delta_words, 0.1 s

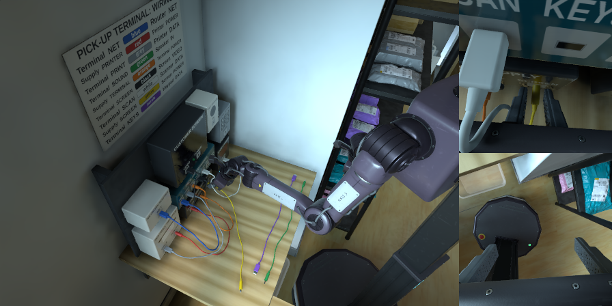R 511 1000 817, 13 99 10, 61 -16 77, 110. L -72 1049 810, -53 82 23, 39 0 92, 23. Base. Camera 1110, 0 73 69, 100 0 0

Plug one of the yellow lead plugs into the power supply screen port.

R left 1 away 1 L right 5 up 3 near 2 tipaway 0
